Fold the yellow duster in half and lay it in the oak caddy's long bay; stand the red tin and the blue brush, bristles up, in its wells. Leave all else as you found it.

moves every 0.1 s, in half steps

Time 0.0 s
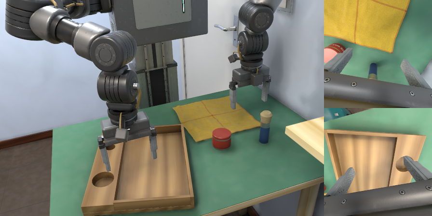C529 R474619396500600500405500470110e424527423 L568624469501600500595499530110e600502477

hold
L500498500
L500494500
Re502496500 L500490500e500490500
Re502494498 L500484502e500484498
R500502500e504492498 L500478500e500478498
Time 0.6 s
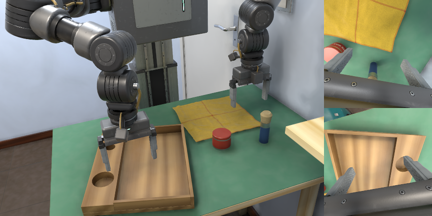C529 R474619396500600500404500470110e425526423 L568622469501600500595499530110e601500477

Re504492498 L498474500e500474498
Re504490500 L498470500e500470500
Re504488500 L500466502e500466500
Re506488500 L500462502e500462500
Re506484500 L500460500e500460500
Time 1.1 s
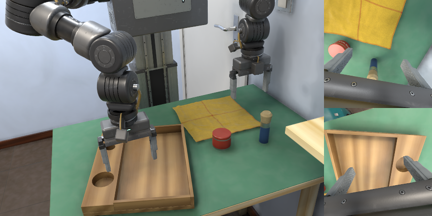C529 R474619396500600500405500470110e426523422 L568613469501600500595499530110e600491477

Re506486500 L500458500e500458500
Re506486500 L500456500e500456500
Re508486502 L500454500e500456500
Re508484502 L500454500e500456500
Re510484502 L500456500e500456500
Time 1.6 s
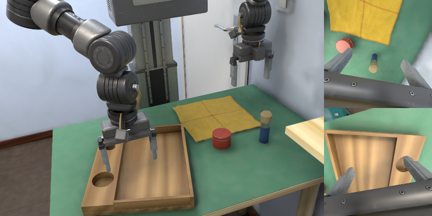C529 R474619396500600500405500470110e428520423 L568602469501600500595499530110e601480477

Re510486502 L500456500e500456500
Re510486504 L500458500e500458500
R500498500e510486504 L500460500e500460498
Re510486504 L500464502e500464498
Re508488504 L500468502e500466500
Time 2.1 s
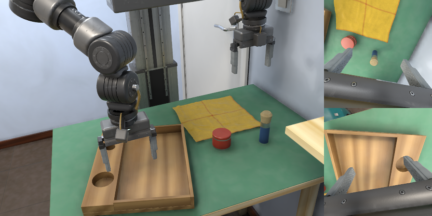C529 R474619396500600500404500470110e431516423 L568591469501600500595499530110e601469477

Re506492504 L500472500e500472500
Re506492502 L500474500e500474500
Re504492502 L500480500e500480500
R498498500 L500486502e500486500
L500490500
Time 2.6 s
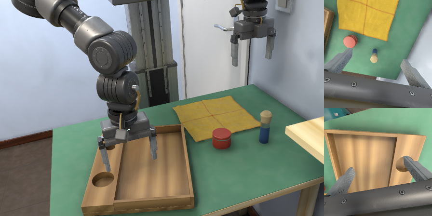C529 R474619396500600500404500470110e433514424 L568585469501600500595499530110e600463477

hold
hold
hold
hold
L496502498500498500500
L488506496498494502500
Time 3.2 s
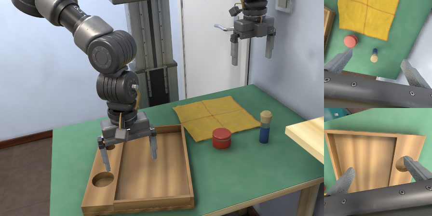C529 R474619396500600500404500470110e433514424 L568585468501600500595500531110e600463476

L478510492496488504500
L466514486494482506500e502530490
L456518482492476508500e504542488
L444524480490470512500e504550486
L434526477490462516500e502558486
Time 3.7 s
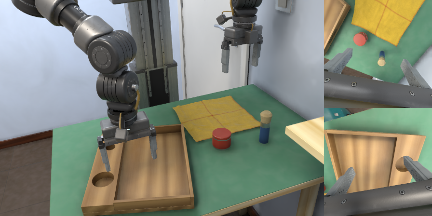C529 R474619396500600500404500470110e433514424 L558589465495600494588507547110e600471474

L424526473490456518500e504568486
L418522473490450522500e498574486
L408520471490442526500e498582488
L406518469492434530500e498592490
L404514467494428536500e498598498
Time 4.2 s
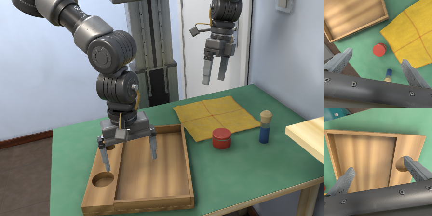C529 R474619396500600500405500470110e433514424 L533596456479595478546529584110e600491470

L406508465496422540500e500602502
L412502465500416544500e496608510
L420500463504410548500e494610516
L434496461506408548500e490610522
L448496460510402552500e488612530
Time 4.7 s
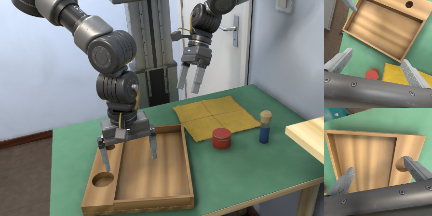C529 R474619396500600500404500470110e433514424 L513596447467585459461528588110e598519473

L464498460512400552500e488608534
L482502462514398554500e486606544
L500508466516400552500e486602550
L516514470518398552500e484600556
L530522476518398550500e483594560
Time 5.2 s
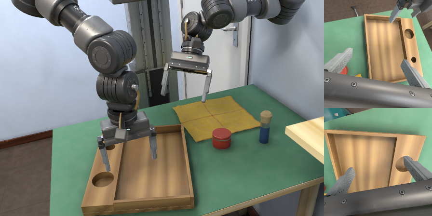C529 R474619396500600500405500470110e433514424 L511598437475578443403483519110e594546484

L544530484516400546500e483584562
L554536494514404542500e483578566
L560542503514408538500e483572566
L564544511512414532500e483562562
L566548519512418528500e483554560
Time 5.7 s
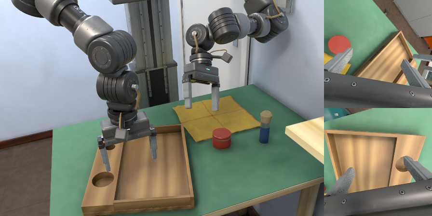C529 R474619396500600500405500470110e433514424 L526609437497581442433455441110e589566501

L562546525510424524500e483546558
L558546529508432520500e484540554
L554542532506440514500e486534548
L550538530506448510500e488528544
L538530528504460508500e488520536
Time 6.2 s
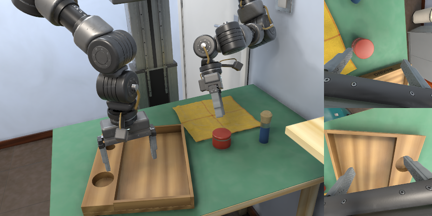C529 R474619396500600500404500470110e433513424 L541620445514586451482453413110e586575515

L530524524504468506500e492516528
L522516516502478502500e494512520
L512510510502488502500e496506510
L506504504500494500500e498504504
Le498502500
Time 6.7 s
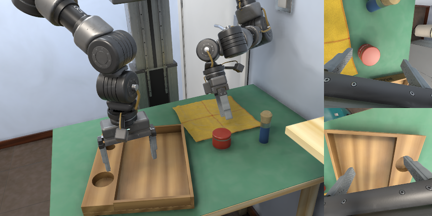C529 R474619396500600500405500470110e433514424 L545623448519587454496454411110e585578519

hold
hold
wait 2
Le510502512
Le516502520
hold
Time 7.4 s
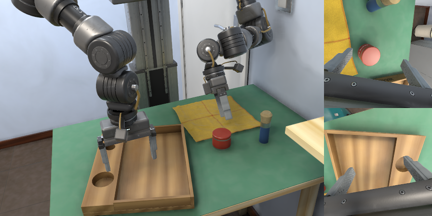C529 R474619396500600500404500470110e433514424 L545623448519587455496455411110e586578521

Le516500516
hold
Le518500516
hold
Le516498512
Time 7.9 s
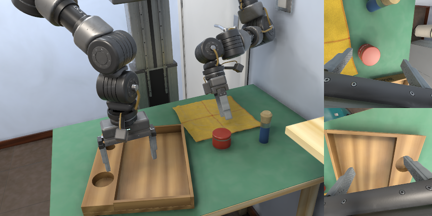C529 R474619396500600500404500470110e433514424 L545623448519587455496455411110e589579525

R506502512500494500460 L504502512502500502460
R516506532498484500460 L516510536508496506460
R526510554498474500460 L526514556510494510460
R535510570498468500460 L533518568512492510460
R541508578498464502460 L535516570514492508463
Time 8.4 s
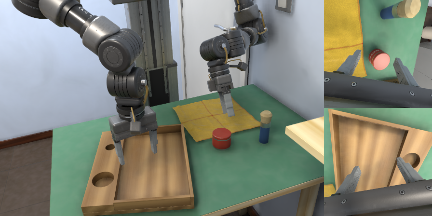C529 R479621405500600499411500455075e433514424 L549626458515591462502461408068e586584540

R500500500500500500470 L500500500500500500500
hold
hold
hold
hold
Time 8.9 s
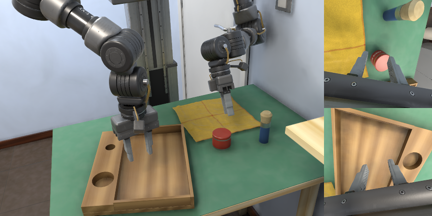C529 R479621405500600499411500455045e433515424 L549626458515591462501461408045e586584540

hold
hold
R500500500 L502498500502500502500
L504498502502498504500
L504498508504496506500
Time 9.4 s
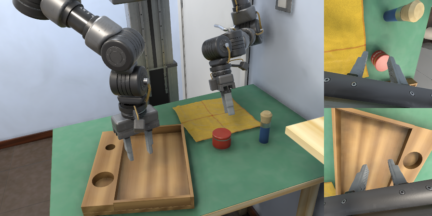C529 R479621405500600499411500455045e433515424 L550626458514592463503462408045e584585542

L510498514508494506500
L518504522510492508500
L528512534514490510500
L538522550516488510500
L543530566520486510500
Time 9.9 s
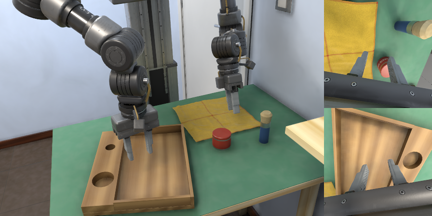C529 R479621405500600499411500455045e433515424 L555628465509596474512473405045e568589553

L547536582522486510500
L543540596522488510500
L539540602522488508500
L533536598522490506500
L525530586518492506500e458492536
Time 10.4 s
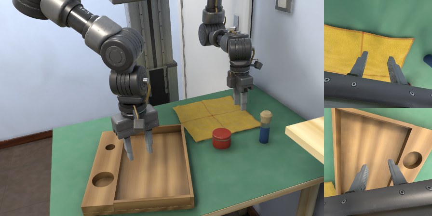C529 R479621406500600499411500455045e433515424 L566638489502600494524493403045e550588568

L515520564512494504500e468492524
L506510538508496502500e484496514
L504504514e498500506
Le502500500
hold
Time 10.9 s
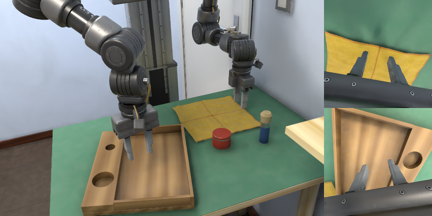C529 R479621406500600499411500455045e433515424 L568641499500600500527500404045e546587571

L500500500
hold
R504504512500492500500
R508510532500482500500
R516514550500472500500
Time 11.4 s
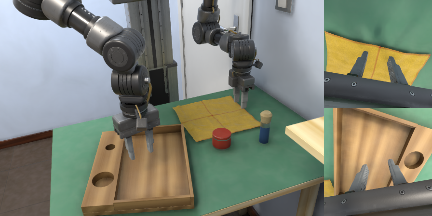C529 R479622408500600499414500450045e433515425 L568641499500600500527500404045e546587571

R523514562498466500500e516504500
R531512570498464500500
R537508574500464500500
R541504574500464502500
R543502576500464502500
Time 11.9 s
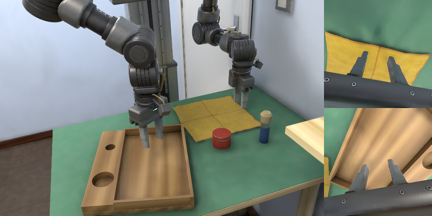C529 R488625426500600498434499425045e440517425 L568641499500600500527500404045e546587571

R547502578500464500500
R549502580500462500500e558506509
R549502580500462500500e566502511
R551502580500464500500
R547504578500464502500
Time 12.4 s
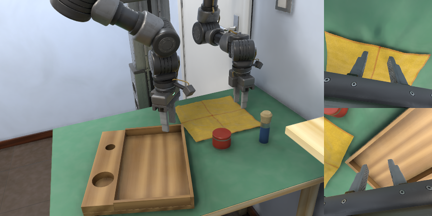C529 R500625447501600498462498408045e455519428 L568641499500600500527500404045e546587571

R547506578500464502500
R545512576500464500500
R543516578500464500500
R535522576502464500500
R531528572502464500500
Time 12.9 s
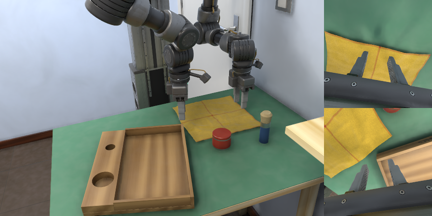C529 R511629467501600498495498400045e472525436 L568641499500600500527500404045e546587571

R525536568502464500500e536548540
R517542566502464502500e518566542
R508544556502468500500e508566538
R502542542500474500500e502552530
R500528526500484500500e498534520
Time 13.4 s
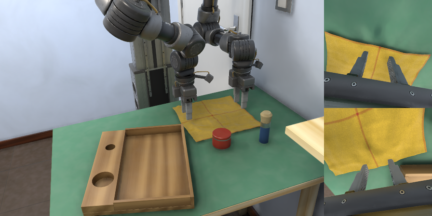C529 R515639482500600500524500403045e477539445 L568641499500600500527500404045e546587571

hold
R500502502
R500500498500500500500
hold
hold
R498504498500498500500 L498504500
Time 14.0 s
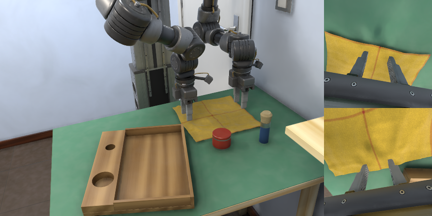C529 R515641484500600500527500404045e477541446 L568641499500600500527500404045e546587571

R498508496 L498508500500498500500
R498512494500498500500 L498510500
R500510494500498500500 L500510500500498500500
R500510496500498500500 L500510500
R498512500 L500510500
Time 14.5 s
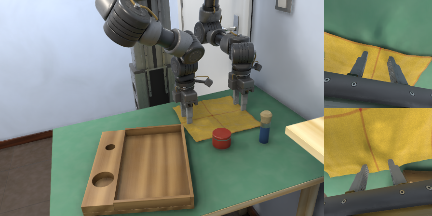C529 R515644482500600500529500404045e477542447 L568644499500600500529500404045e548587572

R498512500 L498512500
R500512500e492514504 L498512500
R500512500e488518506 L500512500
R500512500e486520506 L500512500
R500510500e490516506 L500512500
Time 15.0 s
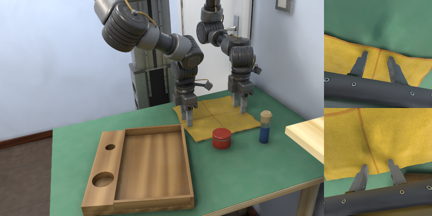C529 R515647482500600500529500404045e475546448 L567647499500600500529500404045e550587573

R500512502 L500510502
R500512500 L500510500
R500500500 L500500500
hold
hold
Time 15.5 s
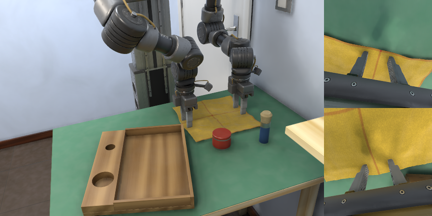C529 R515648482500600500529500404045e474547449 L568648499500600500529500404045e551587573

hold
hold
hold
L500502500
R500502500500500500490 L500502500500500500490
R500504500500500500490 L500504500500500500490
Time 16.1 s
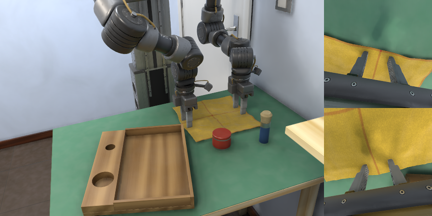C529 R515648482500600500529500404045e474547449 L567648499500600500529500404041e551587573

R502504500500500500490 L500504500500500500490
R502504500500500500490 L500504500500500500490
R500504500500500500490 L500504500500500500490
R500504498500500500490 L500504500500500500490
R500504498500500500490 L500504500500500500490
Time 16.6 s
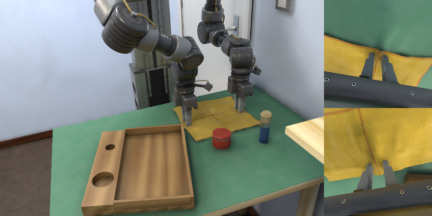C529 R515648482500600500529500404018e474547449 L567648499500600500529500404017e551587573

R500504498500500500490 L500504500500498500491
R500504500500500498491 L502504498500498500491
R500504500500500498493 L502504498500500500500
L502504500500500500495
R500506498500500500495
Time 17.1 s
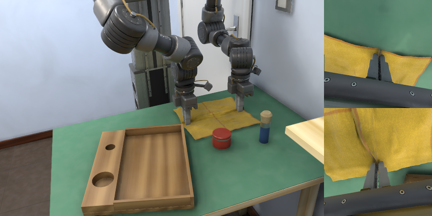C529 R515648483501600500529500404003e474547449 L567648499500600500529500404002e552587573

hold
hold
hold
R500478500 L500478496496502496500
R500452500500502500500 L498450494494504492500
R500434498500504500500 L500432492490504490500
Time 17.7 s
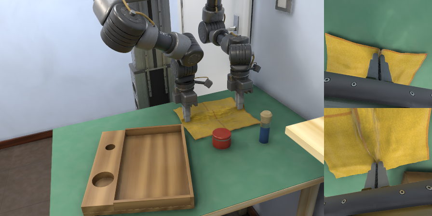C529 R515645483501600500529500404002e474545447 L567645498502600498529497404002e552587574

R498428498500506502500 L498428490490504490500
R496426498500506502500e510456478 L498428488488504488500
R496428498500508500500e518440476 L500428482488508488500
R496430496500512500500e522430476 L502430474488510488500
R496432496500514500500e524424478 L500432468486512488500
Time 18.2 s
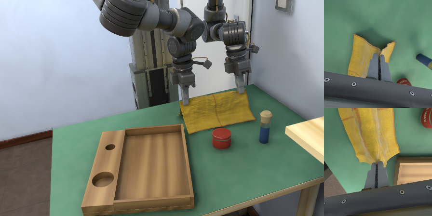C529 R514624482501600499522499402002e477531441 L567624494513598486522484404002e555587575

R492430494500518502500e522424480 L498430462484516486500
R490428494500520502500e514428482 L498428458482518486500
R492436494500518500500e510434486 L498436460484516488500
R496450496500514500500e512438490 L498450468486512492500
R498472498500508500500e512460498 L498472482
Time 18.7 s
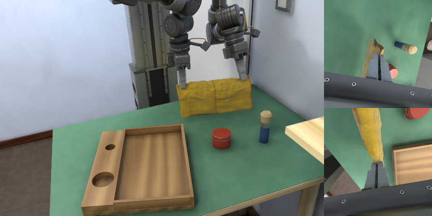C529 R513607480500600499507499400002e480513436 L567607484520593470506469405002e559588568

L500490494498502498500
hold
hold
hold
hold
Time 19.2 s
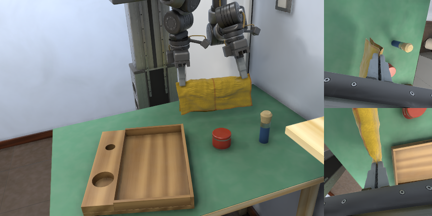C529 R512606480500600499506499400002e481511436 L567606483521593469505468405002e559588568

hold
hold
hold
hold
hold
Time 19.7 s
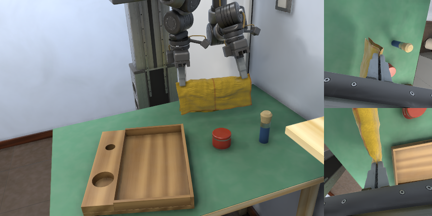C529 R512606480500600499506499400002e481511436 L567606483521593469505468405002e559588568

hold
hold
hold
hold
hold
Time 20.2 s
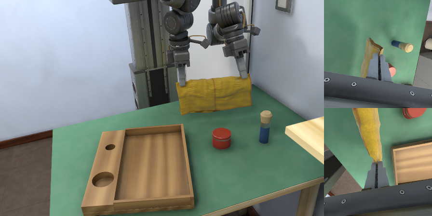C529 R512606480500600499506499400002e481511436 L567606483521593469505468405002e559588568

hold
hold
hold
hold
hold
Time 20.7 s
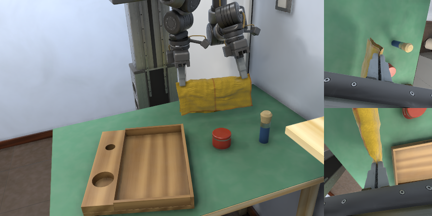C529 R512606480500600499506499400002e481511436 L567606483521593469505468405002e559588568

B500500497
B500500489
B500500476
B500500462
L496500498 B500500449
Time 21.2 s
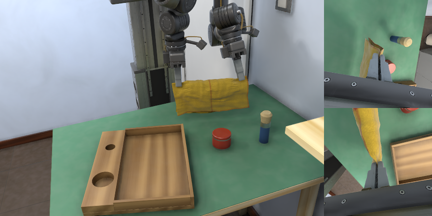C529 R508606479500600499499499400002e473511437 L562606479519593468499468405002e560588563

R496500500500502500500 B500500440
L498500498500502500500 B500500434
R498500500 B500500428
B500500426
B500500426
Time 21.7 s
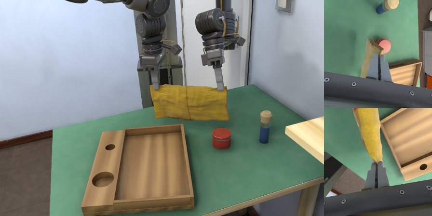C529 R488606477500600499473499404002e445511445 L541606463510593464474468409002e560588545

B500500427
B500500432
B500500439
B500500450
B500500461
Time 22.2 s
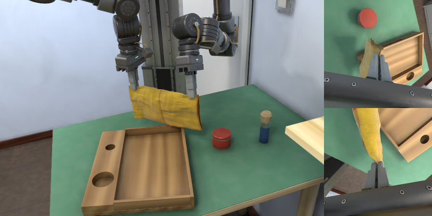C529 R470606480500600499451499413002e420511460 L517606454501593463453468418002e556588529

R503500501 B500500474
L503500501 B500500487
hold
hold
R502500499
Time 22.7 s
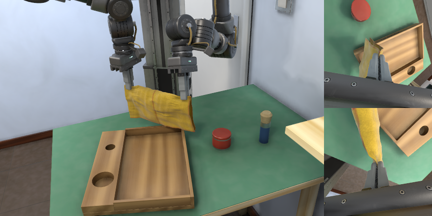C529 R467606481499600499447499415002e416511463 L513606452499593463449468420002e555588526

hold
hold
hold
hold
hold
hold
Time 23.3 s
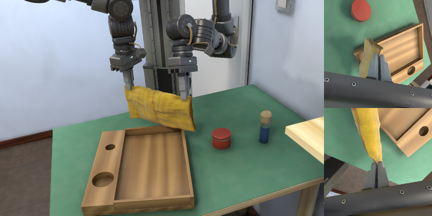C529 R467606481499600499447499415002e416511463 L513606453499593463449468420002e555588526

hold
hold
R496500491503512500500 L483500473502510499500
R492498481506522498500 L464500447506522498500
R489500474509530499500 L451498427508530497500
R486500470510534497500 L444498422508534497500
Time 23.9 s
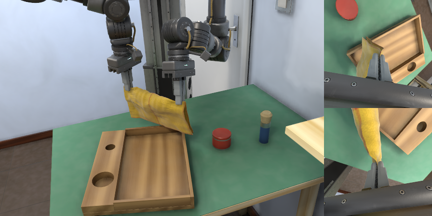C529 R466606478500600503436502423002e412511464 L507606443495594467439471426002e545589519

R490500468509536496500 L444498422507536495500
R494498467509536496500 L443498423508538494500
R497498468509536496500 L444498425507538493500
R496498466508536494500 L442498426505536494500
R496500463508536494500 L439498428505536494500
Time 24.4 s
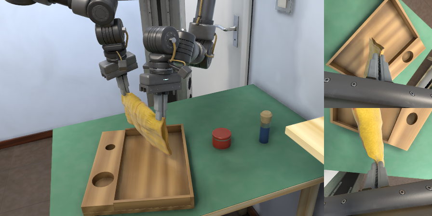C529 R464606469506599510415511448002e404512465 L492606423491597476417480449002e528585498

R497500461508534494500 L436496430505536494500e462468416
R497500458505534494500 L435496433504536492500
R499498457505536494500 L438498434504536492500
R500498456507536493500e483502504 L436498438503536493500
R503502453506536491500 L434500439503536493500
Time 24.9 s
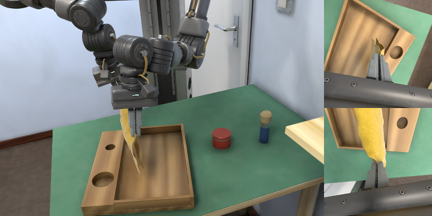C529 R463606458516598514404518479002e399514467 L475606406491598484403488478002e517575477

R503514453501534492500 L439512443501534492500
R509528457497530495500 L452526450500530493500
R519548474491520501500 L486548470497518495500
R533562491486510505500 L520564490496508498500
R546564502483504507500 L546568502494502499500
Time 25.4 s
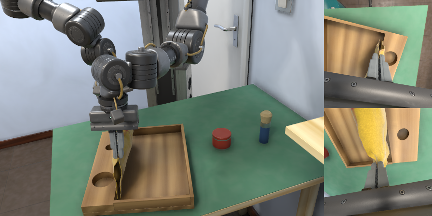C529 R467615450520598506402520499002e402522468 L467615396494599486400494499002e517567464

R553558502483502507500 L554560503
R556556502483502507500e564536503 L556556502496498501500
R556556502483502504500 L554556500494498499500
R557554501483502504500e562554517 L557556501
R557552501485502506500e561568527 L558554503496500498500
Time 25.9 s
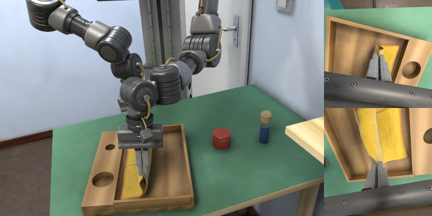C529 R481631450515599491401515498002e418534470 L482630396495598482400495499002e530573467

R557548501485502506500e560568533 L557548501
R556546502486502505500e558564537 L554546500496500498500
R548538502489502505500e552552534 L548540502
R538530502492502503500e541540530 L537530500497500500500
R521518502e523522518 L522518499
